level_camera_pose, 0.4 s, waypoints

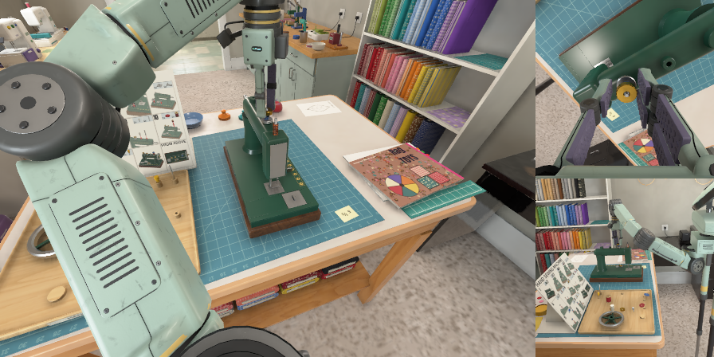R -10 218 472, 0 100 0, 21 0 98, 30. Base. Head -17 43. Camera 482, 0 68 73, 100 0 0
R498554368500600500521500598030 B500500500 E500500

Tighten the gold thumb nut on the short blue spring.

R503554368500600500522500598029
